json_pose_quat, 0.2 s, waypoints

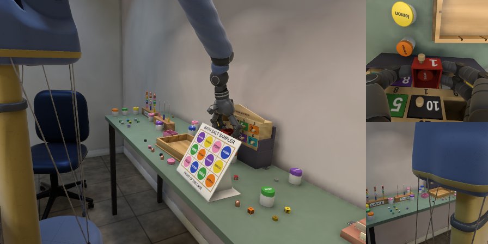R 572 -720 106, 26 -8 -96, 26 96 -1, 52, tips 0 -39 164, 15 36 163, -15 35 163. Base. Camera -338 -1343 442, 68 68 -26, 72 -70 4
{"arm": {"position": [0.572, -0.720, 0.106], "rotation": [0.137, 0.131, 0.982, -0.024], "gripper": 0.052, "thumb": [0.000, -0.039, 0.164], "index": [0.015, 0.036, 0.163], "middle": [-0.015, 0.035, 0.163]}, "base": [0.000, 0.000, 0.000]}

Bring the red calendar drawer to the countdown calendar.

{"arm": {"position": [0.572, -0.720, 0.105], "rotation": [0.136, 0.131, 0.982, -0.025], "gripper": 0.057, "thumb": [0.000, -0.041, 0.169], "index": [0.015, 0.038, 0.168], "middle": [-0.015, 0.038, 0.168]}}
